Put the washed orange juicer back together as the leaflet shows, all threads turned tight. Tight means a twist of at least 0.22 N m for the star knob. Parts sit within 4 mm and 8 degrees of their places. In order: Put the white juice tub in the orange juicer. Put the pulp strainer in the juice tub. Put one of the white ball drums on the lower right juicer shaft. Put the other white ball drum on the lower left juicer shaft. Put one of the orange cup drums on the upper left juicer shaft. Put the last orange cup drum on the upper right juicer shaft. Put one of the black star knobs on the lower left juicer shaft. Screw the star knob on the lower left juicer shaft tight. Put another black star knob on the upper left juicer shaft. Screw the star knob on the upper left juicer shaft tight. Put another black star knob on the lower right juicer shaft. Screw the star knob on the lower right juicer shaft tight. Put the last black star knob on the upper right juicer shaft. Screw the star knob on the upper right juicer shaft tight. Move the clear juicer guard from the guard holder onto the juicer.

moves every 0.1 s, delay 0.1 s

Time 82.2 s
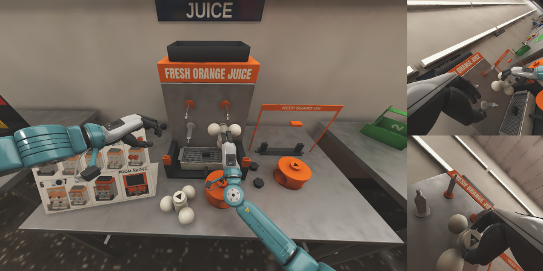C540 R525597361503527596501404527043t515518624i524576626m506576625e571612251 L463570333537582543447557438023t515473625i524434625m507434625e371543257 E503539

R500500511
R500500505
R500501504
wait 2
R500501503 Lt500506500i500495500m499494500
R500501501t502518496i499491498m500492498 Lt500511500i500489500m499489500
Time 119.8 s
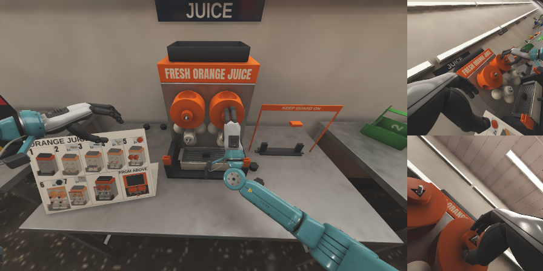C540 R525569362502498600501400498045t514517624i524577625m505577624e580601267 L432562335537582544447557437056t515489624i524418625m507418625e391591255 E503539

Rt501493500
R500501498t501496500 L500498501499499501500
R500500488t501498500 L499488504495498504500
R499500476t500502500 L497476507489497508500
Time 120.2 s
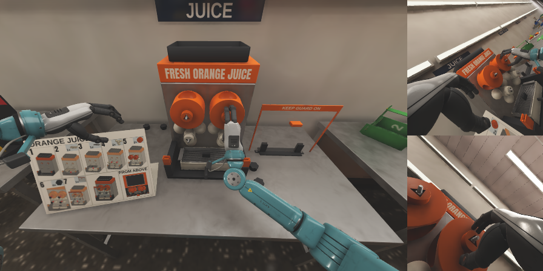C540 R526569362502498600501400498059t515508624i524582625m506583625e580601267 L432562335536582543447557437056t515489624i524418625m507418625e390590255 E503539

R501499469497499499500t500503500 L495469508486495510500e481449533
R503498470493497497500t500503500 L494467507486494511500e488447534
R506496480489495495500t500502500 L493464505487492510500
R509495489487494494500 L490461503489489509500
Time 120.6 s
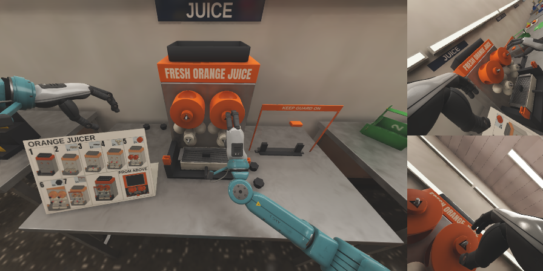C540 R526569350500503600499400503058t516510624i524582625m506583625e585604260 L430551337522593529445536425056t515489624i524418625m507418625e384571268 E503539

R510494493486492493500e529488496 L486459500491486508500e501451521
R510494493486492493500e533482501 L483457497493484506500e497449510
R511493494486492493500 L479455493496483503500e491450496
R512494495485491493500 L475456489499482501500e490456489
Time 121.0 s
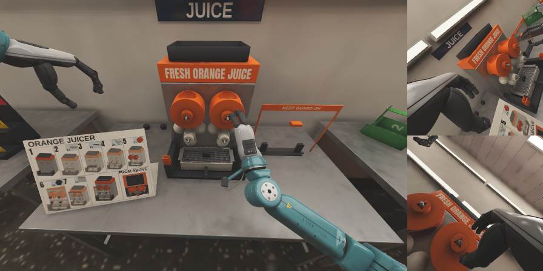C540 R529567346491524597488403523057t516511624i524582625m506583625e597600257 L423534337506598517458518411056t515489624i524418625m507418625e383549277 E503539

R513494495485491493500 L473458487502482499500e489463483
R513495495486491493500 L473462486504482498500e491472484
R513494495486490493500 L477469487504485498500e494479488
R514494495486490493500e519472498 L483477490502489499500e497483491
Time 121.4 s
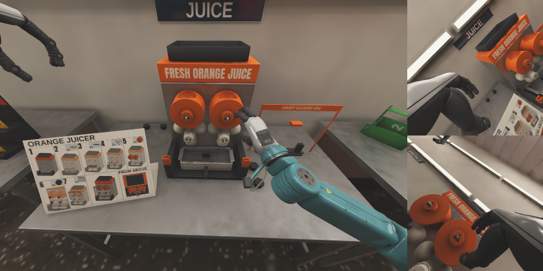C540 R535565343483545588474412540057t516511624i524582625m506583625e613585260 L412516332502598519484519403056t515489624i524418625m507418625e379532271 E503539

R515494496486490493500e528456496 L491487494501494500500e498488493
R516497496485490493500 L496495498500497500500e499494495
R519495497486490494500
R518496495486489495500
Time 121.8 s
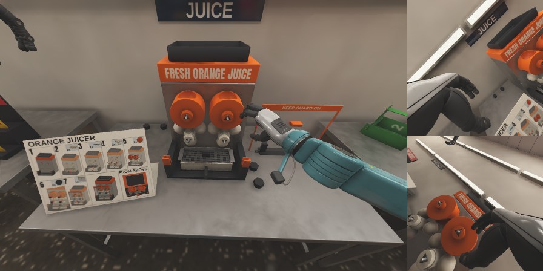C540 R541563341477564574458425551057t516511624i524582625m506583625e625566259 L407510329501598520495520402056t515489624i524418625m507418625e378528268 E503539

R519496494486488495500
R521497494487487496500
R522497494489487498500
R521498494490489500500
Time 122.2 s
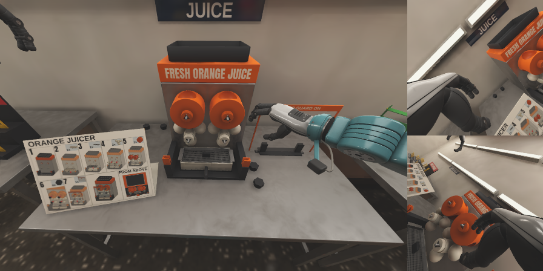C540 R549563338472578555443440556057t516511624i524582625m506583625e632549252 L407510329501598520495520402056t515489624i524418625m507418625e378527267 E503539

R521499494491489501500
R521500494493487502500
R521500493495485504500
R520501493496484505500
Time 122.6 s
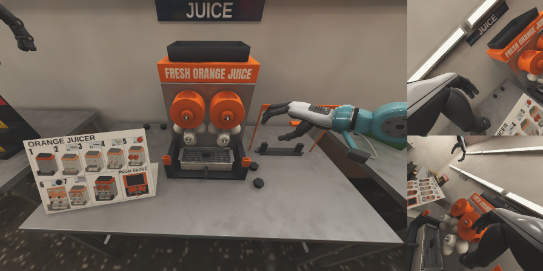C540 R558562335463584540434446552057t516511624i524582625m506583625e635544247 L407510329501598520495520402056t515489624i524418625m507418625e378527267 E503539

R517501494498486505500
R510500497499491504500
R504500498500496502500
R500500499
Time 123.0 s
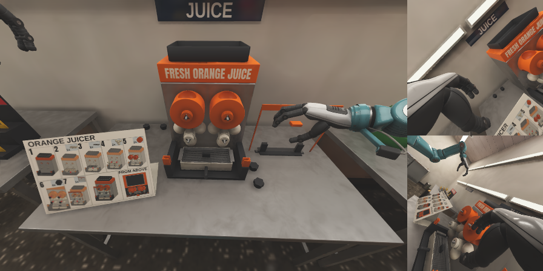C540 R565562332451582529429443541057t516511624i524582625m506583625e635547246 L407510329501598520495520402056t515489624i524418625m507418625e378527267 E503539

hold
hold
hold
B501503497
B505511490
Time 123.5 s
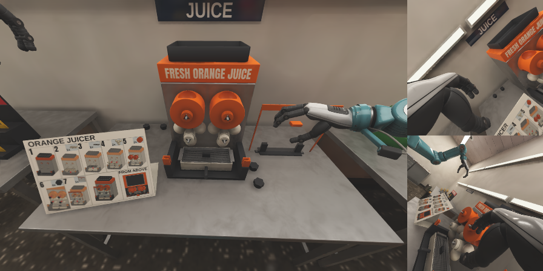C540 R565562332450582529429442541057t516511624i524582625m506583625e635547246 L407509329501598520495520402056t515489624i524418625m507418625e378527267 E503539

B510522481
B514532472
B518541464
B522548457
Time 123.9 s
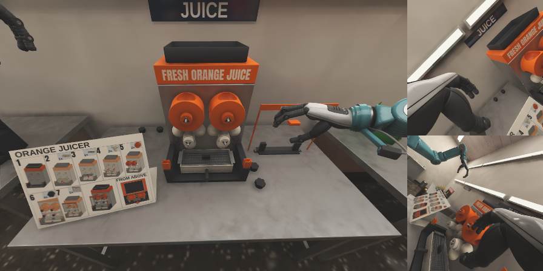C540 R565562332450582529429442541057t516511624i524582625m506583625e636547247 L407509329501598520495520402056t515489624i524418625m507418625e379527265 E503539

B525553453
B526556450
B527558449
B526557450
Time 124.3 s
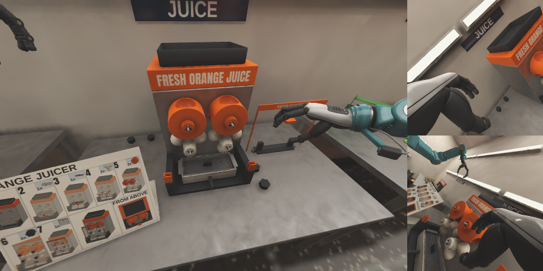C540 R565562332450582529429442541057t516511624i524582625m506583625e637547247 L407510329501598520495520402056t515489624i524418625m507418625e380527263 E503539

B525553452
B523548457
B519541463
B515533470
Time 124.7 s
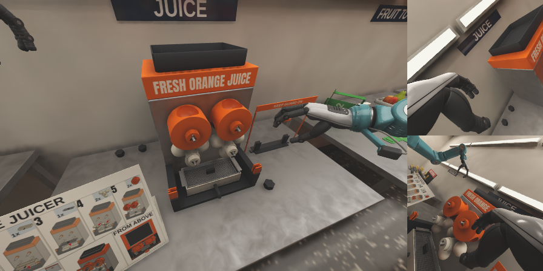C540 R565562332450582529429442541057t516511624i524582625m506583625e637547247 L407510329501598520495520402056t515489624i524418625m507418625e379527264 E503539

B510524478
B506514488
hold
hold
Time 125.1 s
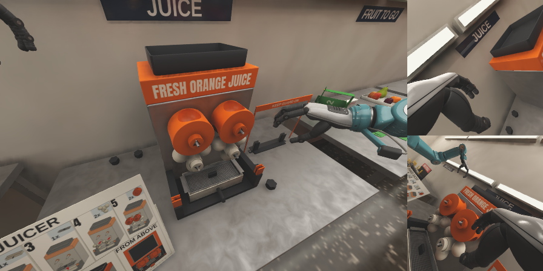C540 R565562332450582529429443541057t516511624i524582625m506583625e635547246 L407510329501598520495520402056t515489624i524418625m507418625e378527267 E503539

hold
hold
hold
hold
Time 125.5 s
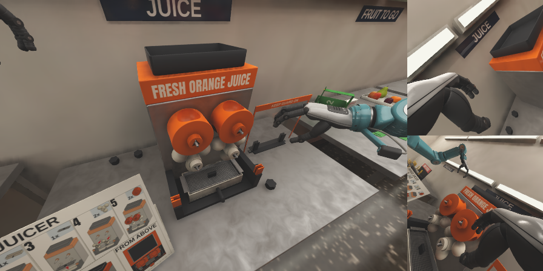C540 R565562332450582529429442541057t516511624i524582625m506583625e635547246 L407510329501598520495520402056t515489624i524418625m507418625e378527267 E503539

hold
hold
L501504505499500499500
L503511514497499498500
L505521524495498497500e503503505
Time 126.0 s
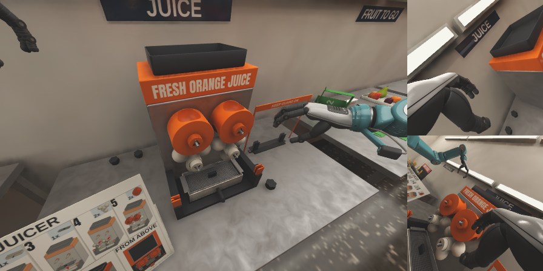C540 R565562332450582529429442541057t516511624i524582625m506583625e635547246 L407511331502598519496519402056t515489624i524418625m507418625e378528268 E503539

L506532533493497496500e503503505
L506544540492495494500e503506508
L505556544491494494500e505510511
L502569546489492495500e505509510
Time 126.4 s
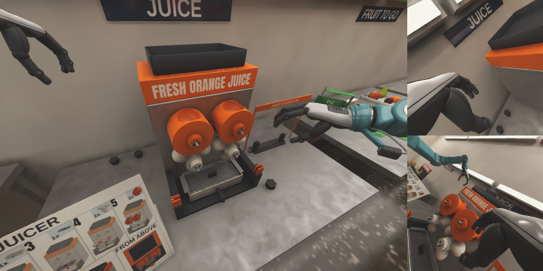C540 R565562332450582529429442541057t516511624i524582625m506583625e635547246 L410526345508599508502508400056t515489624i524418625m507418625e379529271 E503539

L498580544489490495500e506512511
L493587538490489497500e506514511
L487593530491488499500e505514509
L480595522492487501500e505514509
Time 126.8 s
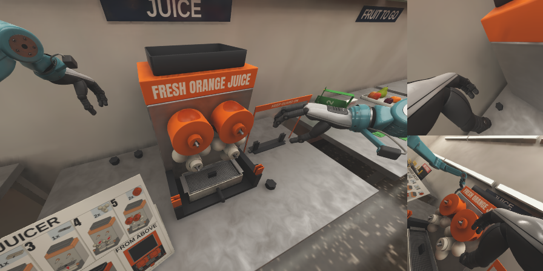C540 R565562332450582529429442541057t516511624i524582625m506583625e635547246 L409561362513599493517491402056t515489624i524418625m507418625e382534276 E503539

L475591513493488502500e505515508
L472584504494489504500e505514507
L471574498496490505500e504512506
L472562495497492505500e503511503
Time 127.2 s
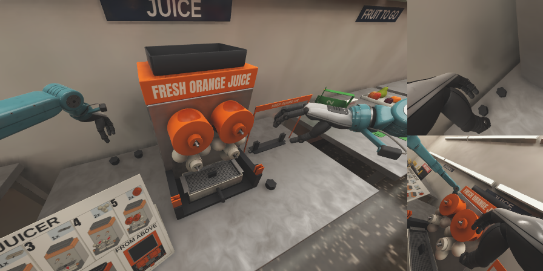C540 R565562332450582529429442541057t516511624i524582625m506583625e635547246 L398599366511598484534481408056t515489624i524418625m507418625e385540280 E503539

L475548493498495505500e502509503
L480533494499496504500
L488520496499498503500
L495509498
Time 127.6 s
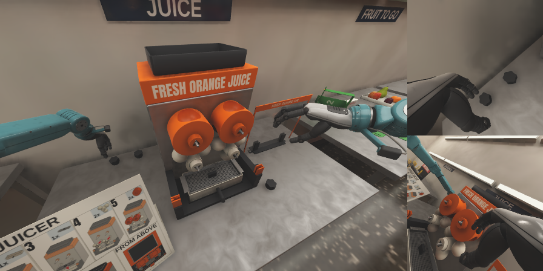C540 R565562332450582529429442541057t516511624i524582625m506583625e635547246 L388617364507598482542481411056t515489624i524418625m507418625e386544281 E503539

L499502499500500501500
hold
hold
L497506505503499501500
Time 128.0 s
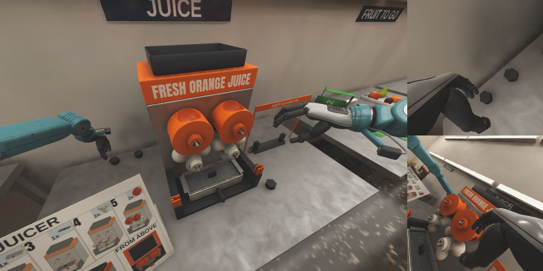C540 R565562332450582529429442541057t516511624i524582625m506583625e635547246 L387618363505598482542481411056t515489624i524418625m507418625e386545281 E503539

L494514511506498501500
L492520516508499502500
L491522517510500503500
L491520514509501503500
